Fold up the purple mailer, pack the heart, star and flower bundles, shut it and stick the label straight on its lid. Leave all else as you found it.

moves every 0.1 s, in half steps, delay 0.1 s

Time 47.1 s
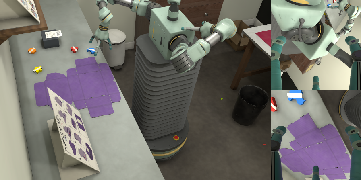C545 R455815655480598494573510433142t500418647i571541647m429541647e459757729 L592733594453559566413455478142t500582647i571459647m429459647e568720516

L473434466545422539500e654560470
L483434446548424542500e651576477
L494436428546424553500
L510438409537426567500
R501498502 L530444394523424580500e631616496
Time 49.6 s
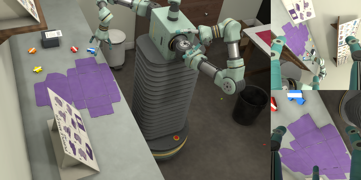C545 R455815655480598494573511433142t500418647i571541647m429541647e459757729 L566719555408540504462415464142t500582647i571459647m429459647e636754519

L450510502476524473500
L449512505476526473500
L448512506477526475500e493442510
L446514507478528476500
L444516508481528477500
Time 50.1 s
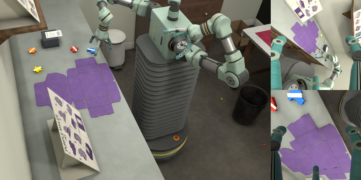C545 R455815655480598494573511433142t500418647i571541647m429541647e459757729 L557722556418557509442420485142t500582647i571459647m429459647e637743523

L444518508482530479500
L444520508482530479500e471440504
L445522510485532479500
L447526512488532479500
L451536514492532476500
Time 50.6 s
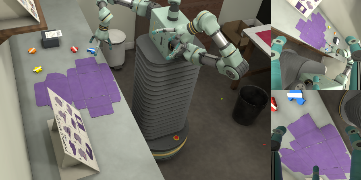C545 R455815655480598494573511433142t500418647i571541647m429541647e459757729 L546726557431570516430429507142t500582647i571459647m429459647e633732524

L468562514502530462500e450460489
L502594516516526441500e445482476
L541614519529518424500e448508466
L574614523536512417500e457528462
L593598526537508419500
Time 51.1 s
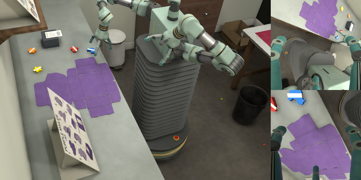C545 R455815655480598494573510433142t500418647i571541647m429541647e459757729 L543739560457585529415451520142t500582647i571459647m429459647e624726522

L600576526536506420500
L602556525532506422500e478536474
L598540523529506424500e479532478
L591526520524508428500e480526480
L582516517519508431500
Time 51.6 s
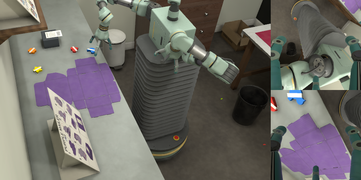C545 R455815655480598494573511433142t500418647i571541647m429541647e459757729 L564756565509585552402500517142t500582647i571459647m429459647e619735515

L573506511516510437500
L563498509509510441500
L552492504506510446500
L538488502499508454500e483448515
L526486498496508461500e482438520
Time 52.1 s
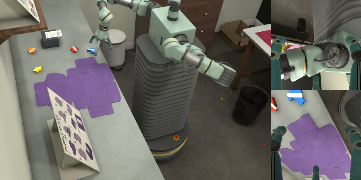C545 R455815655480598494573511433142t500418647i571541647m429541647e459757729 L577756566544569557410536525142t500582647i571459647m429459647e616733514

L516486498492506469500e482434523
L509486499492506476500e478442521
L504488499493506480500e479448518
L504490499495506484500e477454516
L503490500497504485500e481460514
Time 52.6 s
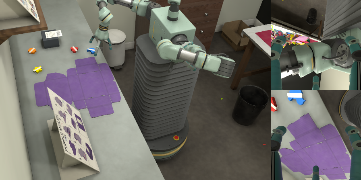C545 R455815655480598494573510433142t500418647i571541647m429541647e459757729 L580754565558562553419553526142t500582647i571459647m429459647e614725518

L503492500496504488500e482466513
L503492500496502491500e484472512
L501494502497502492500
L502494503
hold
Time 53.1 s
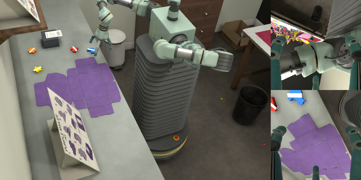C545 R455815655480598494573510433142t500418647i571541647m429541647e459757729 L580753565564559550424560527142t500582647i571459647m429459647e611719520

hold
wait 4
L504496505
hold
hold
hold
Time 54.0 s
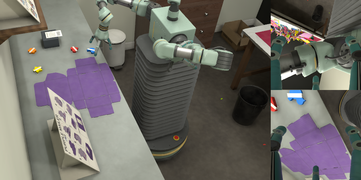C545 R455815655480598494573510433142t500418647i571541647m429541647e459757729 L580752565565558550425561527142t500582647i571459647m429459647e611718521

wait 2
L501498502
L502500499501500504500
L499502496503498510500
L498506494506498515500
L494508492508496521500e519526491
L492512489509496526500e522532489
L487514485511494532500e525542487
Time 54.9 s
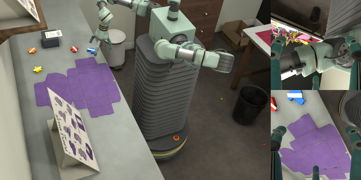C545 R455815655480598494573510433142t500418647i571541647m429541647e459757729 L580753564560561552421555527142t500582647i571459647m429459647e613721519

L483516483513494535500e524554482
L479518481515494541500e525566480
L472520478517496544500e521572478
L466522477519496550500e517582475
L460524475522498554500e508588474
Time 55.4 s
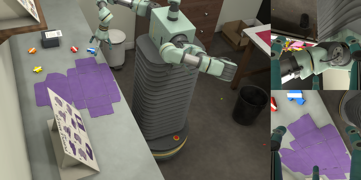C545 R455815655480598494573510433142t500418647i571541647m429541647e459757729 L576757561543568559410533528142t500582647i571459647m429459647e618731516

L451528474521502556500e500590473
L441534474520506557500e489592471
L431544476519510560500e477590472
L420554479516516560500e463592470
L414564484514522559500e450586469
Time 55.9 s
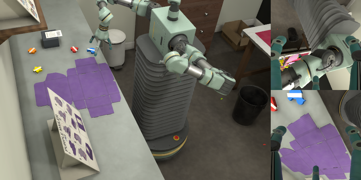C545 R455815655480598494573510433142t500418647i571541647m429541647e459757729 L565763556519570569405495531142t500582647i571459647m429459647e619749511

L409572490510528557500e440584472
Re500500497 L407576498506532555500e434574474
Re500500497 L406580507502536553500e428564476
L406578514499538553500e422554478
L404576521495542551500e416544480
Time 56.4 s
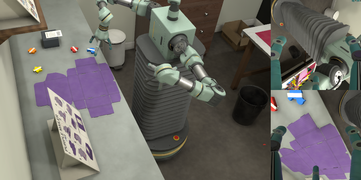C545 R455815655480598494573511433142t500418647i571541647m429541647e459757729 L547777553505569572421459545142t500582647i571459647m429459647e609763506

L403574526492544550500e411532483
L402568532489546550500e403522486
L403566536486548549500e401510490
L407562538482550547500e401502493
L412558539480552547500e405488495
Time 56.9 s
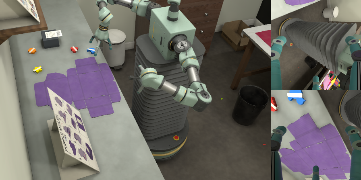C545 R455815655480598494573511433142t500418647i571541647m429541647e459757729 L527792558503574567458440568142t500582647i571459647m429459647e589770503

L417556538479552545500e406482499
L423552536476552545500e408472503
L427548533473552542500e412468505
Re499502498 L434544528473552537500e415458510
L439540522471552536500e422452512
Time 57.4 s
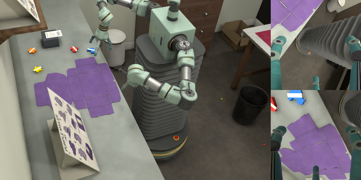C545 R455815655480598494573511433142t500418647i571541647m429541647e459757729 L512803564502582557497443582142t500582647i571459647m429459647e575766503

L445536516472550533500e431448513
L451532511471548531500e439446515
L456526505473544527500e441450518
L463522500473542524500e447450519
L468520496474538522500e454452519
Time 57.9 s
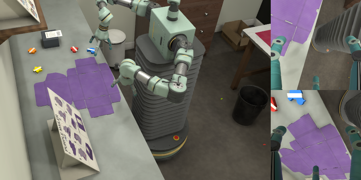C545 R455815655480598494573510433142t500418647i571541647m429541647e459757729 L502810567499591541536462585142t500582647i571459647m429459647e562757506

L473516493474536519500e461450518
L476514490477532516500e469452518
L480510490479528512500e472462516
L485506489483522510500e476468515
L489504491486518508500e482470513
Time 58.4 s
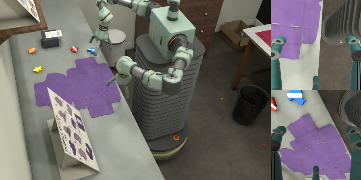C545 R455815655480598494573510433142t500418647i571541647m429541647e459758729 L496814565496596527559481579142t500582647i571459647m429459647e555748509

L491502491489514508500
L495500496492510506500
L498498497
hold
hold
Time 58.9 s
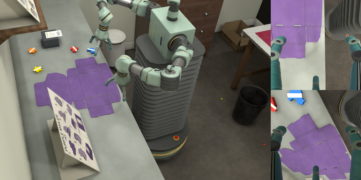C545 R455815655480598494573510433142t500418647i571541647m429541647e459758729 L494815563493598520567489574142t500582647i571459647m429459647e554744510

hold
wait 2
R479506495t500506500i495497500m505497500 L480506497t500494500i495503500m505503500
R456514490t500512500i490494500m510494500 L459514491t500488500i489506500m511506500
R435522485t500511500i490494500m510494500e493510487 L439522487t500488500i490506500m510506500
R427526484t500509499i491495499m509495499e493508483 L429526485t500491500i491505500m509505500
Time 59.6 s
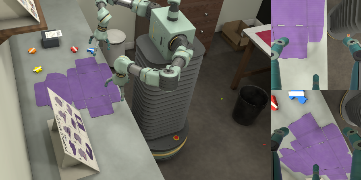C545 R450817654480598494574510433127t500428647i562536647m438536647e459759728 L489817562493598520567490574127t500571647i562464647m438464647e550745512

R424528484t500506500i491495500m509495500e491512481 L427526484t500494500i491506500m509505500
R425528482t500505500i490495500m510495500 L427526484t500495500i490506500m510506500
R425526482t500506500i490494500m510494500 L427524484t500495500i490505500m510506500
R425526482t500507500i490494500m510494500 L427526484t500494500i490505500m510506500
R424526484t500508500i490494500m510494500 L427526484t500493500i490506500m510506500
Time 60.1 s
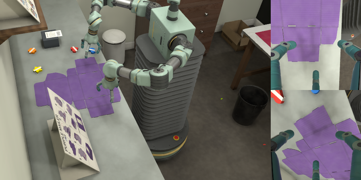C545 R435822651481598494574510433100t500438647i548528647m452528647e457761724 L474822559494598520567489574100t500562647i548472647m452472647e540748516

R423526482t500508500i490494500m510494500 L427526484t500492500i490506500m510506500
R423526482t500508500i490494500m510494500 L427526484t500491500i490506500m510506500
R425526482t500508500i496498500m504498500 L425524482t500491500i496502500m504502500
R425524482t500509500i496497500m504497500 L427526484t500491500i495503500m505503500
R425524482t500510500i497498500m503498500 L427524484t500491500
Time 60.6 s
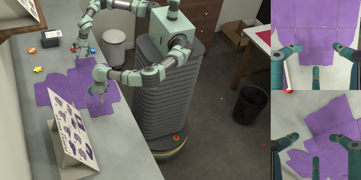C545 R422827647481598494574510433076t500449647i538522647m462522647e456764719 L461827556494598520567489574076t500551647i538478647m462478647e531751520

R424526481t500503500i494497499m506497499 L428526483t500498499i495503499m505503499
R424526481t500513497i480489494m520489494 L428524483500500500500t500487498i482511495m518511495
R424526481t500502500i498499500m502499500 L428526483t500497500i498501500m502501500
R428524483t500513498i490494497m510494497 L431524483t500487498i489507497m511506497
R447518489t500498501i510506502m490506502 L450518489t500501501i509495502m491495502
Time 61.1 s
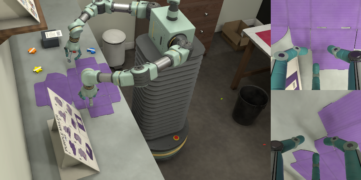C545 R407832644481598494574510433051t500461646i526515645m474515645e454767710 L447832552494598520567489574052t500539646i527484645m473485645e520757529

R471508494500500503500
Rt500495501i509505502m491505502
hold
R503496500
hold
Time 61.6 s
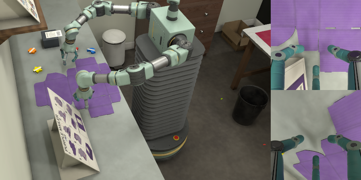C545 R402834643480598493574511433064t500460646i534520646m466520646e453769705 L442834551494598520567489574063t500540647i534480647m466481647e515760534

hold
hold
hold
R503498498 L503498500
hold
hold
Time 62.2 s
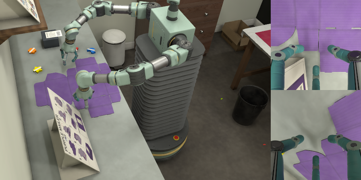C545 R402834643480598494574511433064t500460646i534520646m466520646e453769705 L442834551494598520567489574063t500540647i535480647m466481647e515760534

hold
hold
R502530503 L502530503
R503560508 L502560506500502500500
R506570508 L505570506
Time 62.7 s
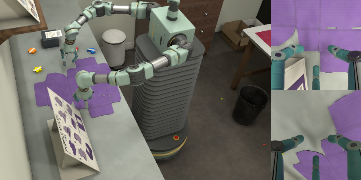C545 R402838643480598494574511433064t500460646i534520646m466520646e453771705 L442838551494598520567489574063t500540647i535480647m465481647e514762535

R513556508 L513556508
R537532513 L539532513498498501500
R560512521500498500500 L568514522
R575506525500496500500 L588504530500496500500
R578502525i505503502 L592502532502492499500
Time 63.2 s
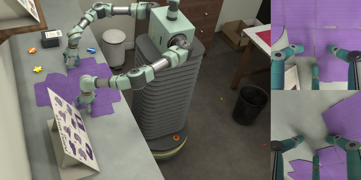C545 R406845644480598493574511433060t500460646i530517645m466520646e454775708 L446845553493598519567490574062t500540647i535480647m469479646e516765532

R575502525500496500500i506504502 L587502528502476499500m496501501
R572502524500496500500i507504502 L579502524502458499500m495501501
R570504525500494500500i508505502 L575502522502444499500m494501502
R570504525i509506502 L572502521502436499500m493501502
R572504524502494499500i510506502 L574502520503434500500
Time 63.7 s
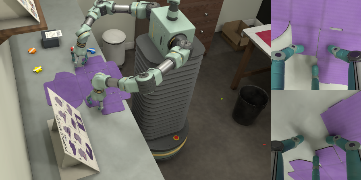C545 R420845649480598492576511436060t500460646i530517645m466520646e456775719 L462845558489598517547490588062t500540647i535480647m469480646e529762521

R568500522i511506502 L569500519503436500500m492501502e543492471
R552486517i512507503e506490525 L552486514503452500500m492501502
R537468513502496496500i512507503e501478512 L531472509502466499500m491501502
R548452522508492480500i511507502e499458508 L511468509501462494500m492500501
R574444540513486463500e500450510 L500472510501448492500m499499500
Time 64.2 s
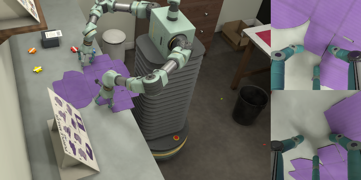C545 R429843652481598493578511438068t500460646i540523648m466520646e457774724 L471843560484598513520490597066t500540647i535480647m462481648e535760517

R601456570509484459500i496498499e516464550 L493482515500432490500m504499499
R615476597499486461500i493496499e539490595 L492488516499424488500
R621496619489490468500i493495499 L490490517499420488500m504500499
R624510630483492473500 L493490517501420487500
R624514633480492475500 L491492519501420487500
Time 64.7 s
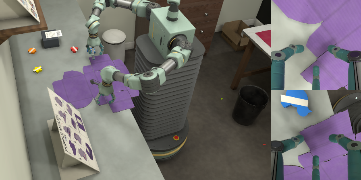C545 R448837667504600493583493445065t500460646i536521647m466520646e462769736 L469840562487599507475490596064t500540647i535480647m465480647e532757519

R625516634478492476500 L492492516501420487500
R624516633478494479500 L492494516501420487500
R617516627479494481500i499500500 L492492513501418487500
R587512593484496485500 L491492514501418487500
R554504554 L491492514499418488500
